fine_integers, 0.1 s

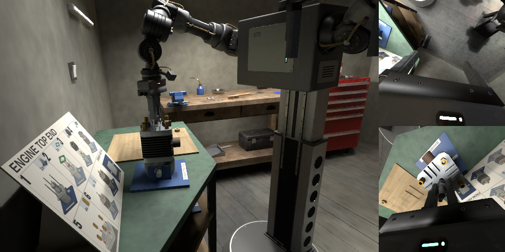R 573 -99 239, 0 1 -100, 80 61 0, 20. L 485 408 427, 0 0 -100, 0 100 0, 110. Base. Camera 848 605 425, -48 -83 -30, -86 51 -4
57272,-9948,23947,-13940,-28107,-62,1956,48520,40820,42678,11,31403,3,11000,0,0,0

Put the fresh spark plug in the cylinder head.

57212,-9997,23630,-13948,-28105,-71,0,48484,40745,42723,11,31398,13,11000,0,1,-2
